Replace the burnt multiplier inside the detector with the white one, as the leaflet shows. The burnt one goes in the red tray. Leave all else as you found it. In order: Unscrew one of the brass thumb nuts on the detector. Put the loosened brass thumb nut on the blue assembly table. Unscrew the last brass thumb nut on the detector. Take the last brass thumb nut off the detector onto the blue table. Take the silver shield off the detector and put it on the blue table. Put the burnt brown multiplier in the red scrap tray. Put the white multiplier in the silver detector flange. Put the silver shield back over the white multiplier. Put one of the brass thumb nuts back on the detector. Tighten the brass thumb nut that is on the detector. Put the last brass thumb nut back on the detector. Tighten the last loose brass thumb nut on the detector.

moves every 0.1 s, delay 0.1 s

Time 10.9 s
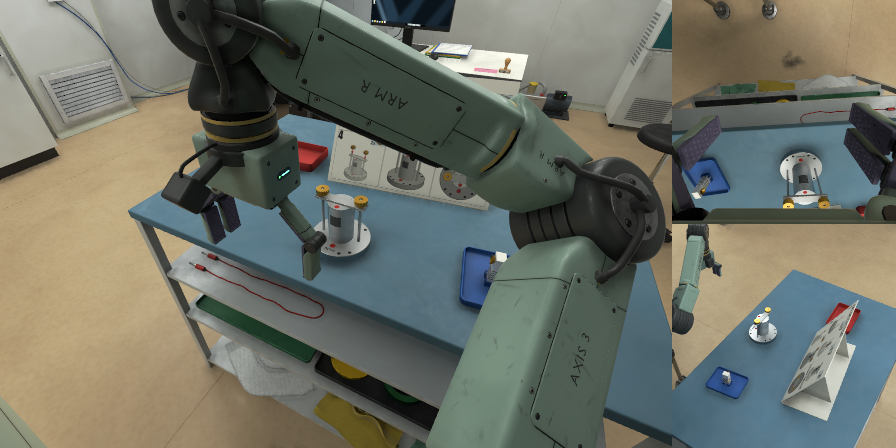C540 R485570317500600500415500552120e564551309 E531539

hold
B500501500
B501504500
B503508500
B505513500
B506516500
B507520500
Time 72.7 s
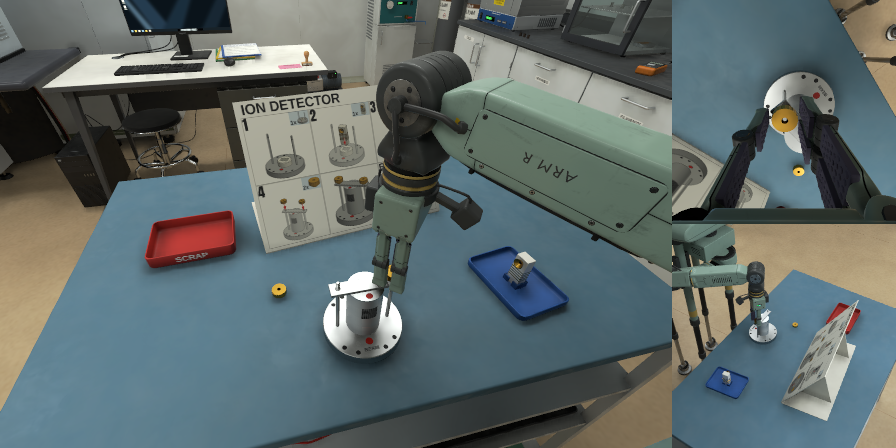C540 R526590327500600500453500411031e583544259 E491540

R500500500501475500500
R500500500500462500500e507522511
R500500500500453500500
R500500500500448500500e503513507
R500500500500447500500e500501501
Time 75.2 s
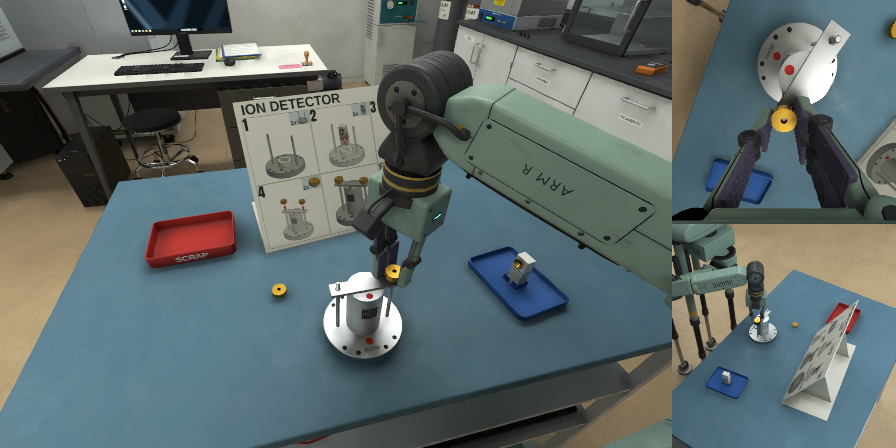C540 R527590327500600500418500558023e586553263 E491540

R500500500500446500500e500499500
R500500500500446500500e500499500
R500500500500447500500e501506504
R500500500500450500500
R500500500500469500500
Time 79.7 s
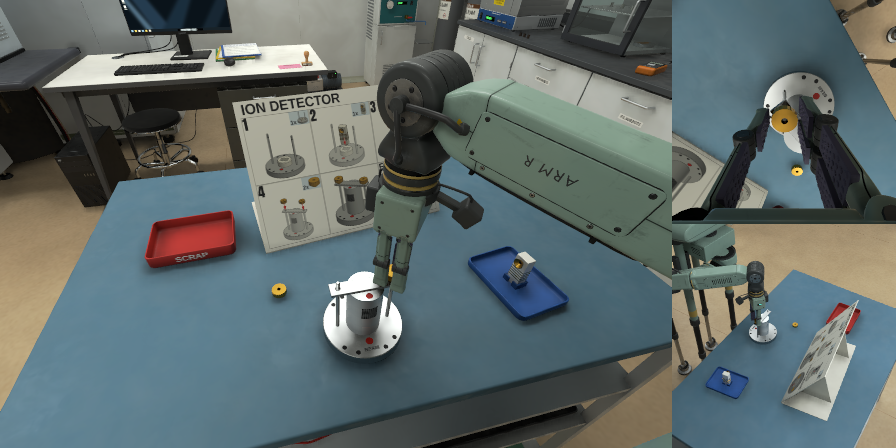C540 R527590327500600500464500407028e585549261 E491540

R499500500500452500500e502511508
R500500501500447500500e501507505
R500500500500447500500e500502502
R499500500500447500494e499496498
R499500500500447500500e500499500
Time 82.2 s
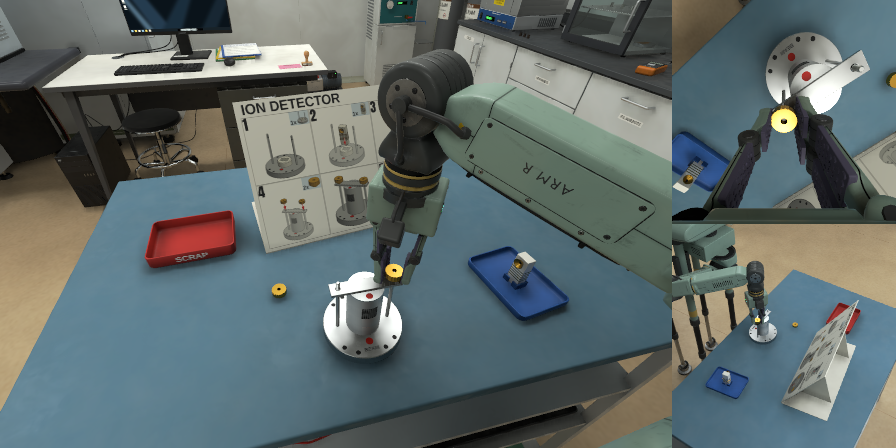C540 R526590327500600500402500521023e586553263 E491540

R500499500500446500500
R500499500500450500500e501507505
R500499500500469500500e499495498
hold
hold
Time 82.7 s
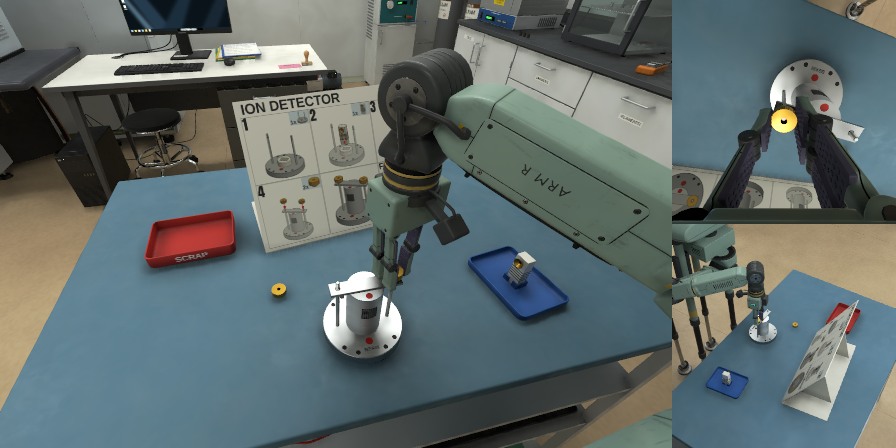C540 R526590327500600500416500446023e586555265 E491540

hold
hold
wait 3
R501499500500511500515
R501499500500524500508
R501499500500537499500e495478488
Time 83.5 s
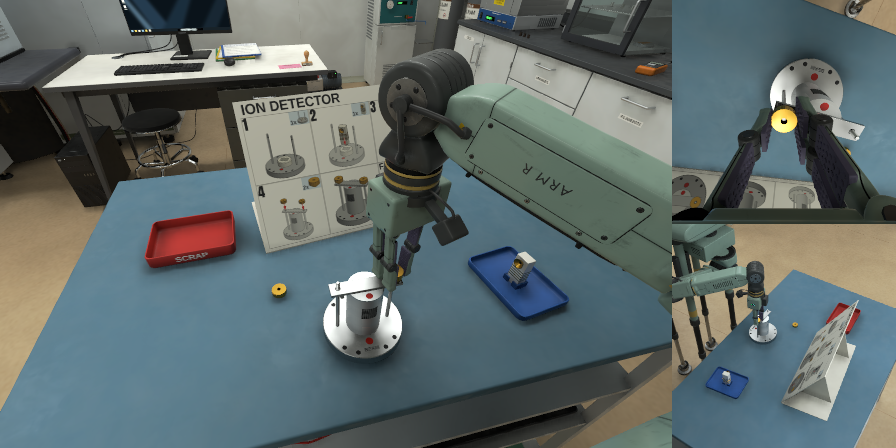C540 R527590327500600500405500468030e586553263 E491540

R500499500500548500500
R500500500500552500500e495484491
R500500500500554500500e499497498
R500500500500553500500e501502500
R499500499500554500500e501502500
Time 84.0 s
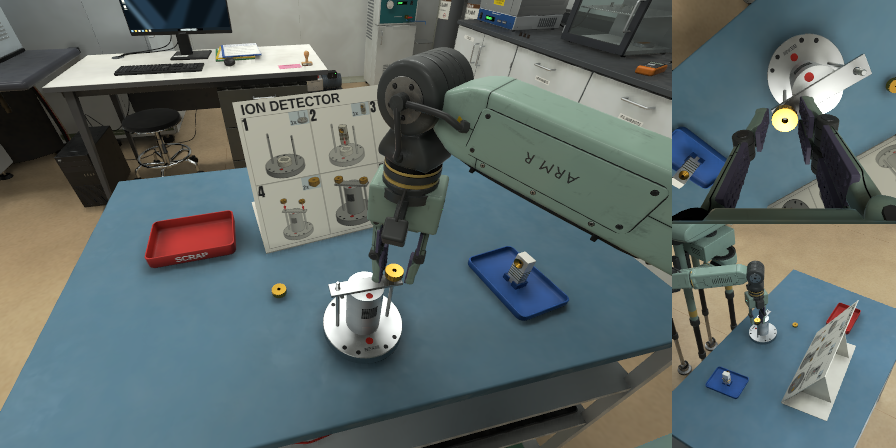C540 R527589327500600500414500552031e584546260 E491540

R499500499500555500500e501501499
R500500500500553500500e500499499
R500500500500553500500e500499499
R500500500500554500500e500500500
R500500500500554500500e500500500
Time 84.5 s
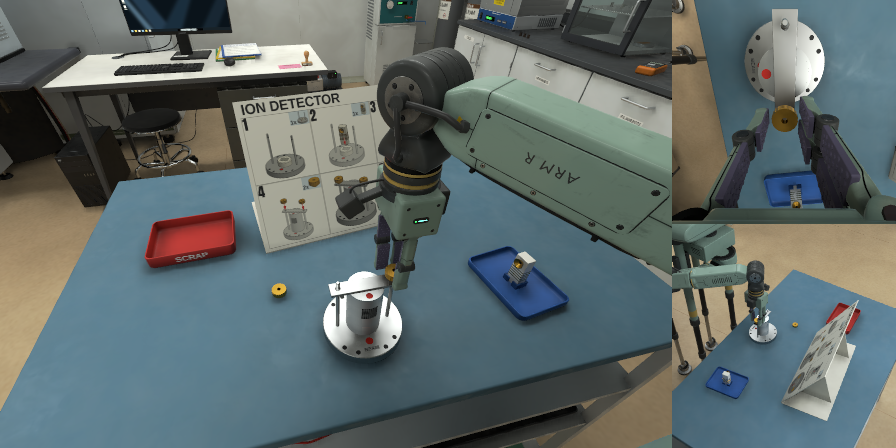C540 R526589327500600500499500600031e584546260 E491540

R500500500500554500500e500501500
R500500500500554500500e501504502
R500500500500554500500e500500500
R499500500500554500500e499497499
R499500500500553500500e500501501
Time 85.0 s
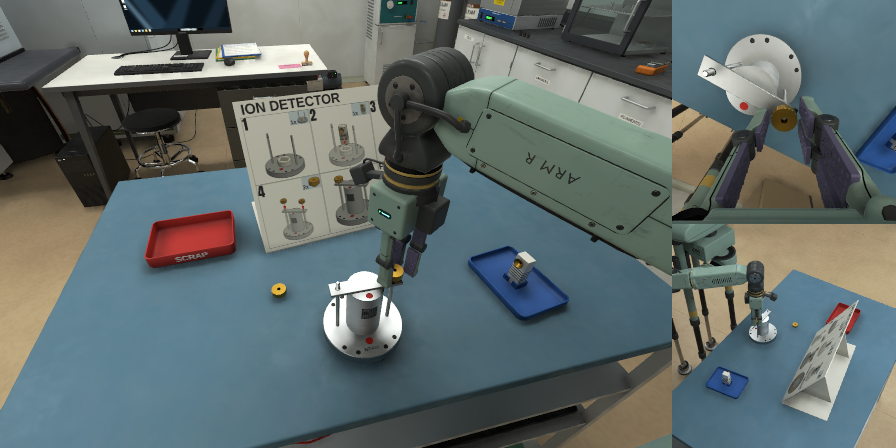C540 R526589327500600500584500555031e584545259 E491540

R500500501500554500500e502505503
R500500501500553500500e500499500
R500499500500554500500e499498500
R500500500500553499500e501502501
R500500500500554500500e499499499
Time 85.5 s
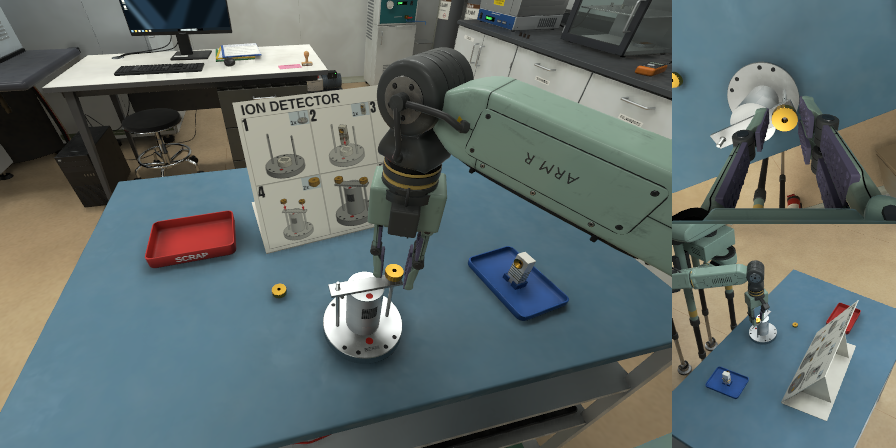C540 R526589327500600500591500458031e584546260 E491540

R500500500500553500500e499498499
R501499500500554500500e501502501
R500500501500550500500e500500501
R500501501500532500500
R500500500500511500500
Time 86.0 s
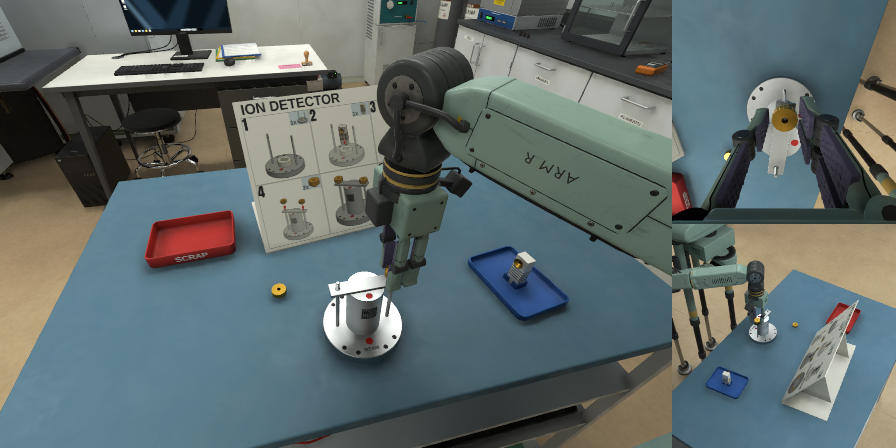C540 R526589327500600500527500404031e584545260 E491540

hold
hold
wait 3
R500501500
hold
hold
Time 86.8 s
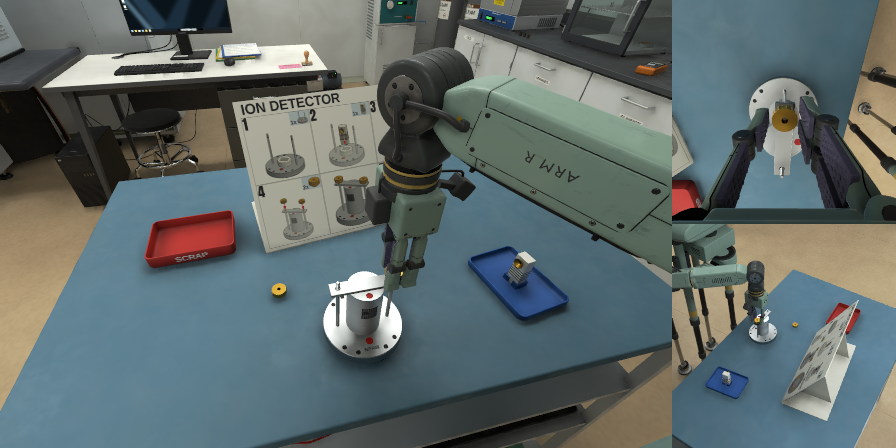C540 R526589327500600500526500403031e584545259 E491540

hold
R500500500500489500483
R500500500500476500500
R500500500500462500500
R499500500500452500500e504517511
R499500500500448500500e502510507
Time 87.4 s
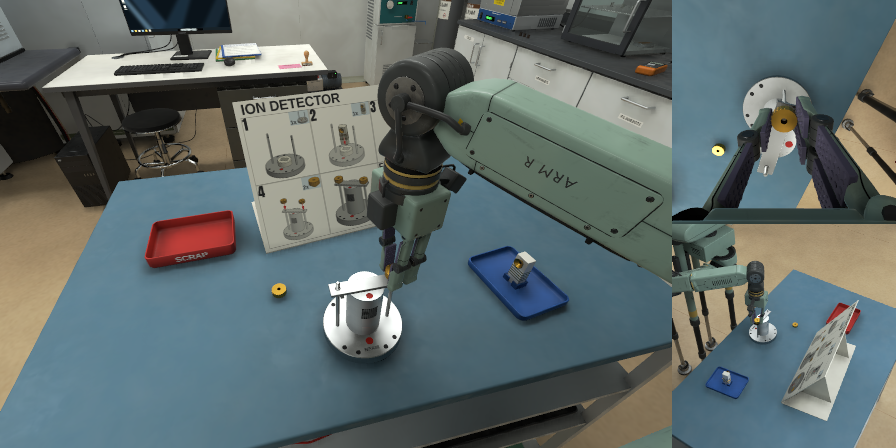C540 R526589327500600500563500422024e585552263 E491540

R499500500500446500500e501503502
R499500500500446500500e500498499
R499500500500447500500e500501501
R499500499500447500500e500500499
R499500499500446500500e500497497
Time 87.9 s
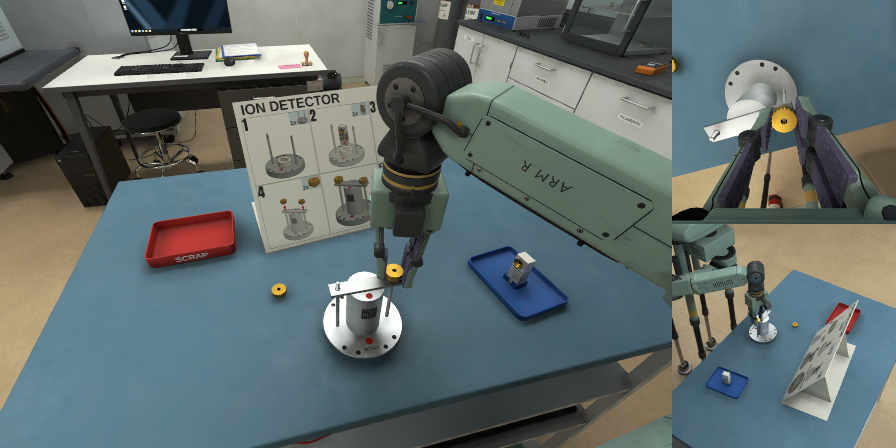C540 R526589327500600500599500511023e586552263 E491540

R500500499500446500500e501502500
R500500499500445500500e500500499
R500500499500447500500e499496497
R500500499500447500500e500500500
R500500499500446500500e501502500
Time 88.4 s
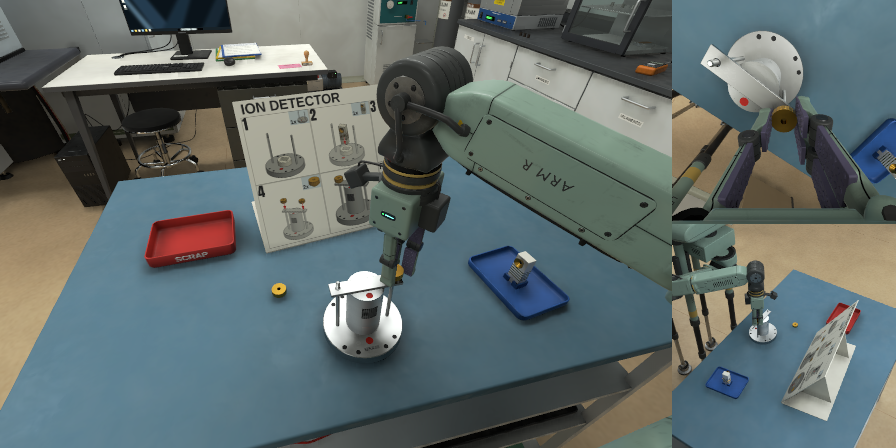C540 R526589327500600500544500590023e586552263 E491540

R500500499500447500500e501503501
R500500499500446500500e500502501
R500499499500446500500e499497498
R500499499500446500500e500499499
R501499500500447500500e500501501
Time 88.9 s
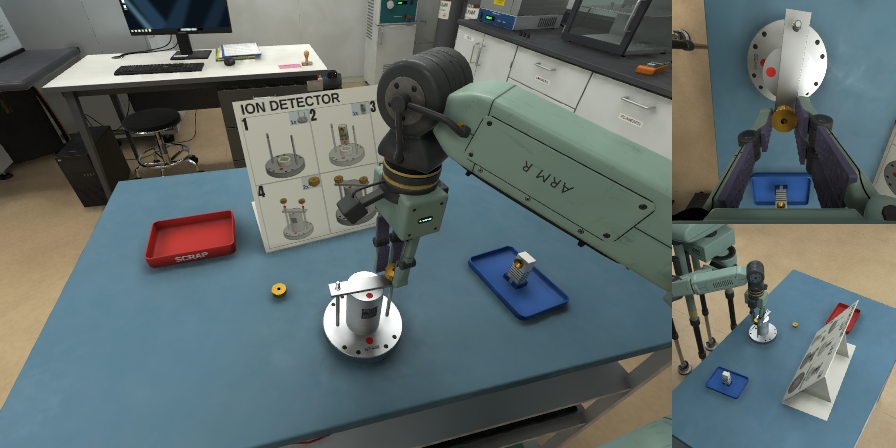C540 R526589327500600500448500585023e586552263 E491540

R501499500500446500500e499497498
R500499500500445500500e500499499
R500499500500446500500e500501502
R500499500500446500500e500501502
R500499501500446500500e500504504
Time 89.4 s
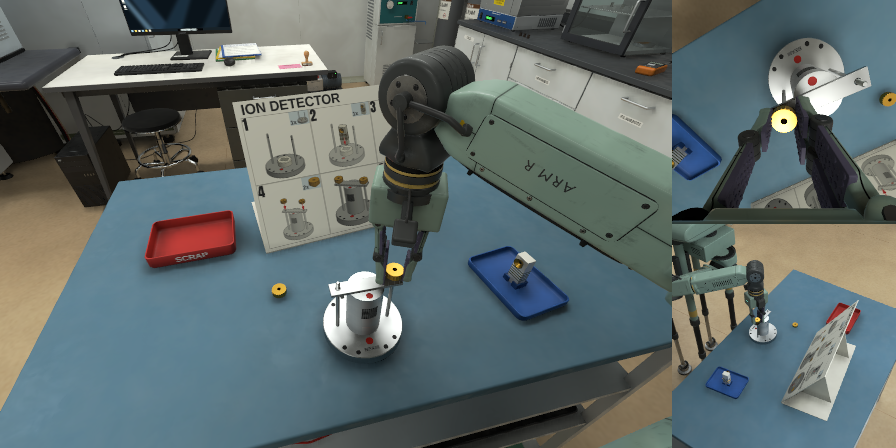C540 R527589327500600500400500492023e586553263 E491540

R500499501500450500500
R500500500500468500500
hold
R500500500500498499500
hold
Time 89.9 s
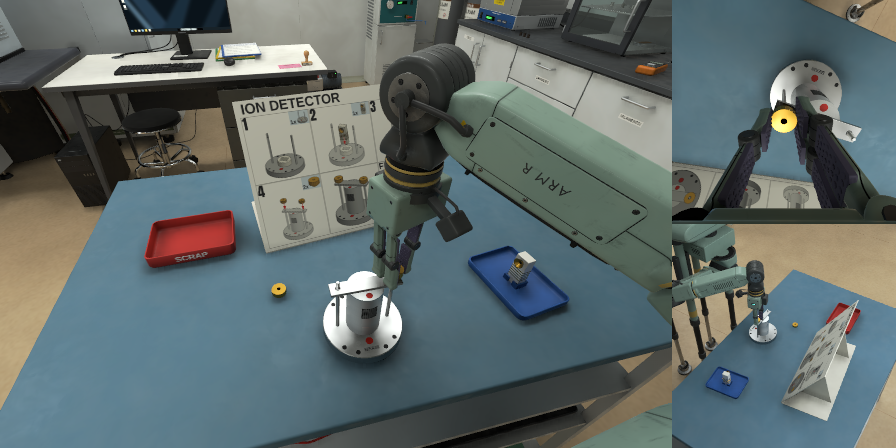C540 R527589327500600500416500446023e586557266 E491540

hold
R500497500
R500495500
R500493500
R500493500
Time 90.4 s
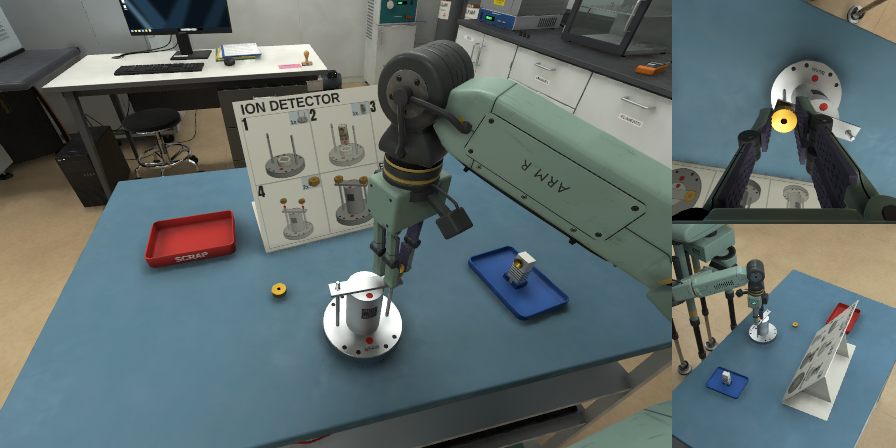C540 R527587327500600500416500446023e586556267 E491540

R500489500e498491498
R500485500
R500485500
R500489500
hold
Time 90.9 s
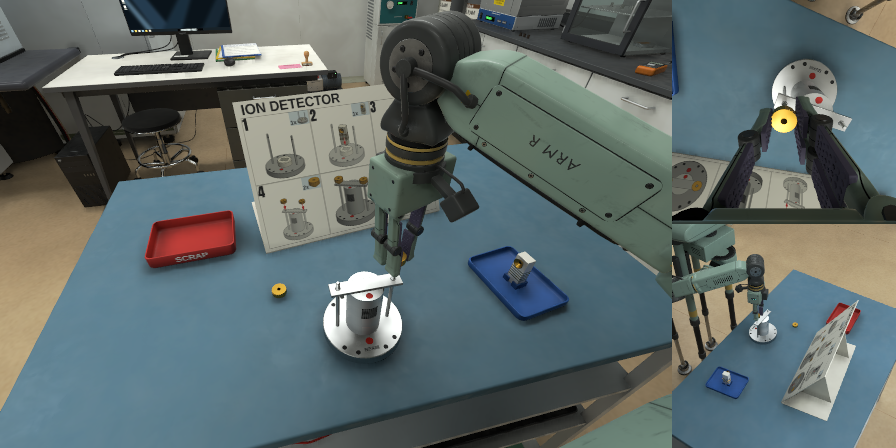C540 R527581327500600500416500446023e585552267 E491540

R500499500
hold
hold
R507500503500504500500
R516499508500509500500
R529499515500515500500
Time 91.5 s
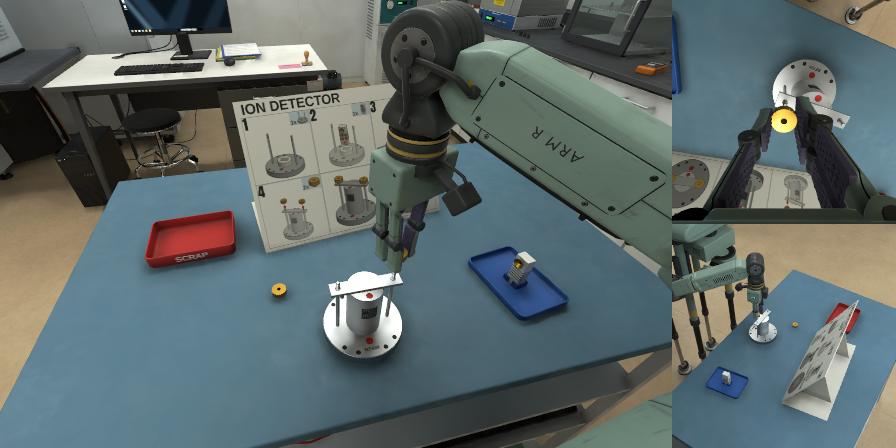C540 R529580328500600500413500450023e585552266 E491540

R539501521500521500500
R543508522500524500500e502500491
R544516522501525499500e503502491
R537529519501525499500e504507493
R526540514501525499500e506514494
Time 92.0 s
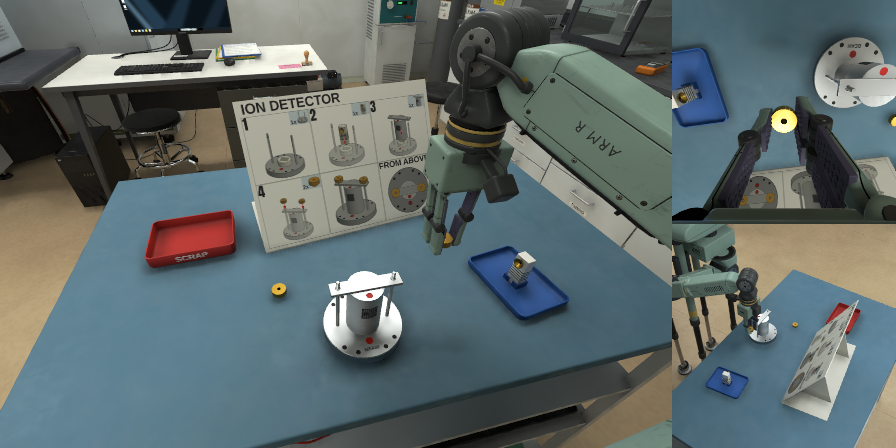C540 R549585339499600499401499488023e587554262 E491540

R515548508501526499500e507518494
R507552504501525500500e506517494
R501548501501522500500e505516495
R500539499500518500500
R500528499500511500500
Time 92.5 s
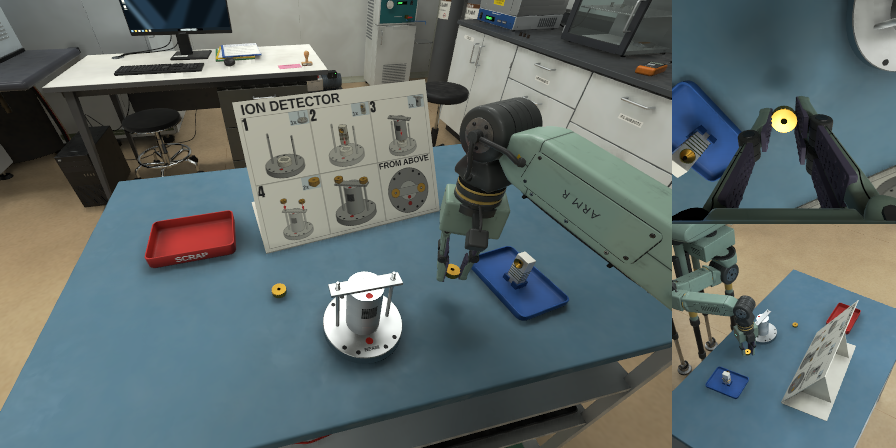C540 R555610342500600500405500532023e590563260 E491540

R500519500
R499513500500501500500
R499509500
R500504500
R500501500
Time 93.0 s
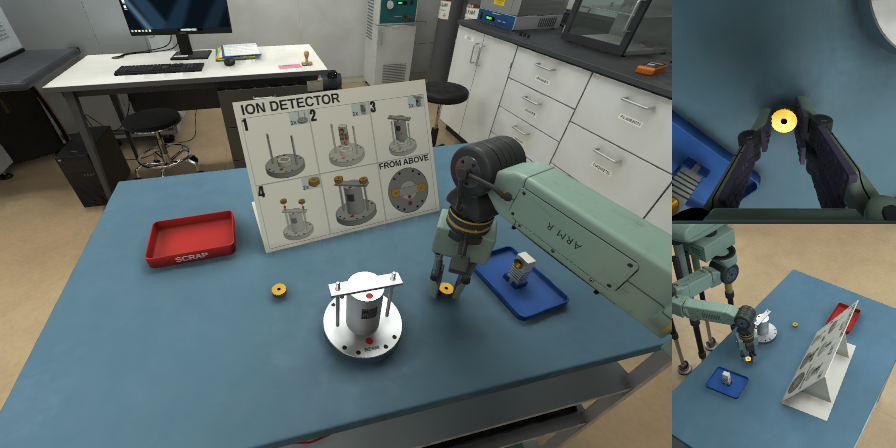C540 R555619342500600500408500538023e590566259 E491540

hold
hold
R500500500500500500514
R500500500500500500513
hold
hold
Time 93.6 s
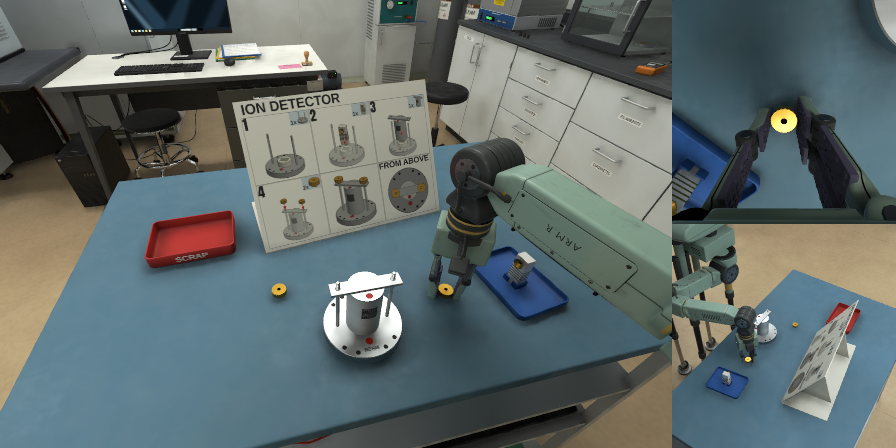C540 R555619342500600500408500538036e590566259 E491540

hold
hold
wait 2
R500493500500500500538
R500483500500501500500
R500468500500507500500
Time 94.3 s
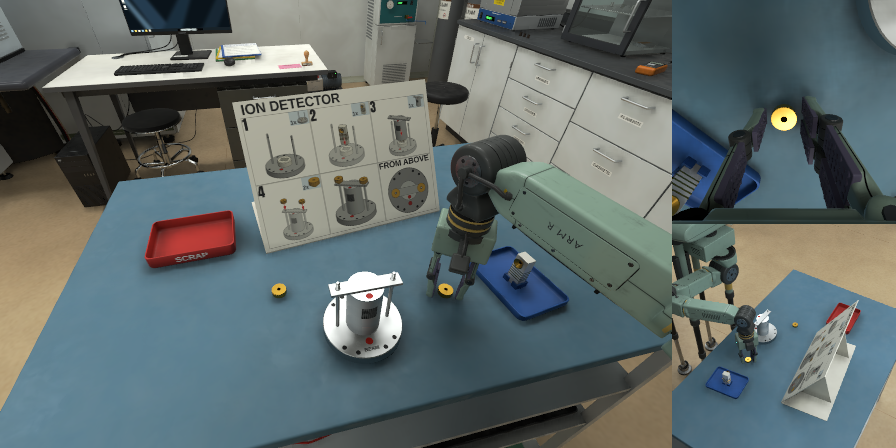C540 R555614342500600500408500540043e590564259 E491540

R500457500500513500500
R500450500500517500500
R498449499500519500500
R492450497500520500500
R484454493500520500500e490475501
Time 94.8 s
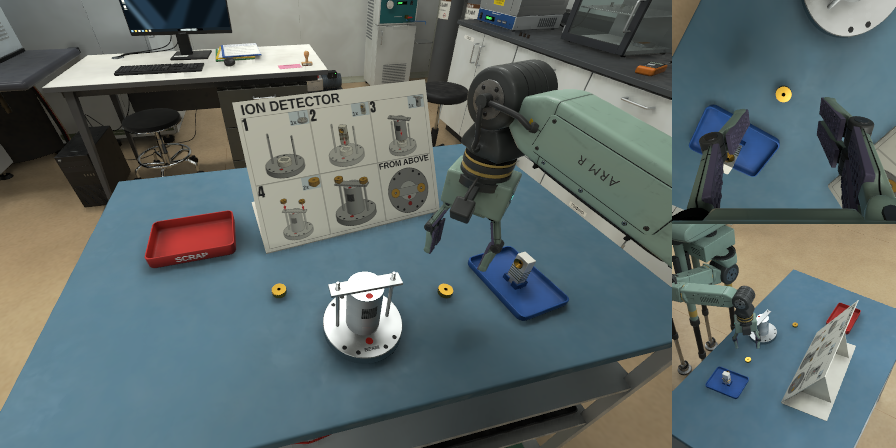C540 R553587341500600500426500568074e586550259 E491540

R473462488500520500500e492483503
R463472483499520500500e495493507
R457484481499520500500e497499510
R453491480500520500500e497499511
R452495479500520501500e496497511
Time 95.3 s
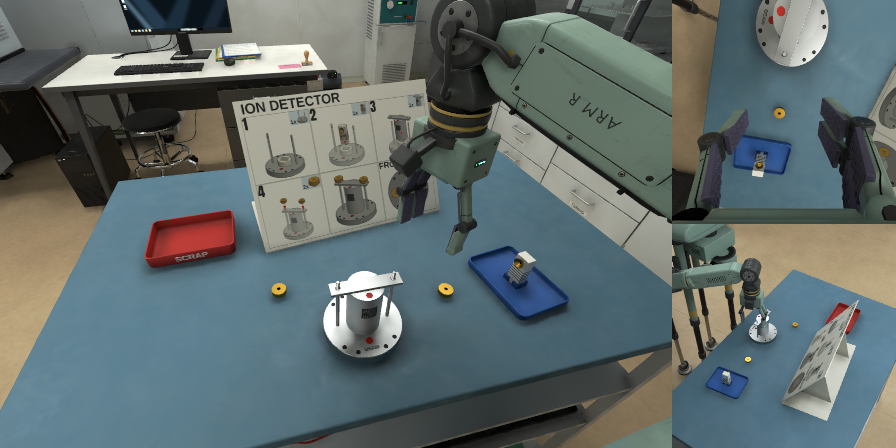C540 R534576333501600501453500588074e583545263 E491540

R454497479499519501500e496500515
R462503482499516501500e496500513
R471510487499512501500e498503512
R484512493500507501500e501507508
R494512498
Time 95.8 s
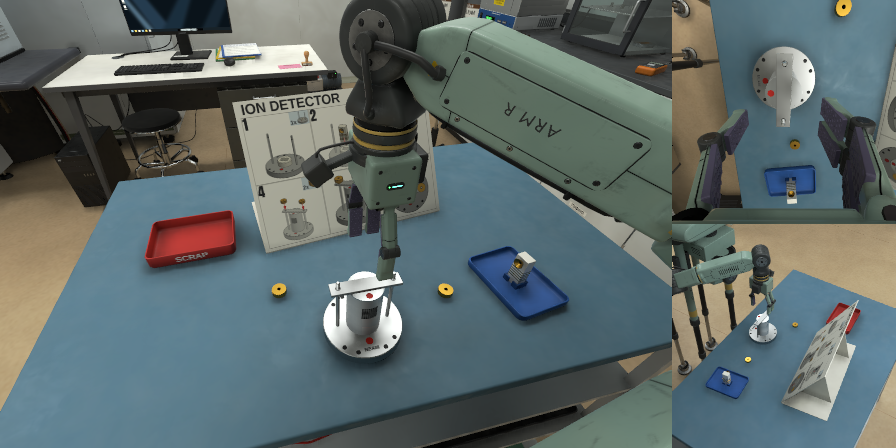C540 R516578325501600500478500597074e581545269 E491540

R499508500
hold
hold
hold
R501507500
R501515500
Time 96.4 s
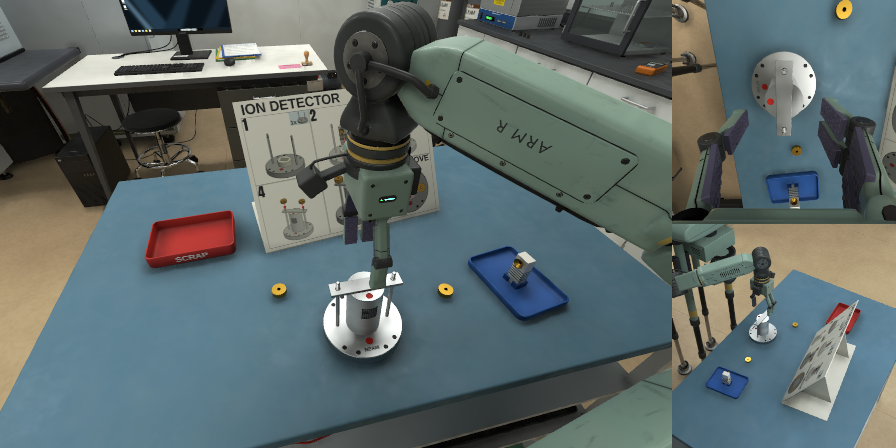C540 R516580325500600500478500598074e582547269 E491540

R501524500
R500529500
R500531500
R500528500
R500520500
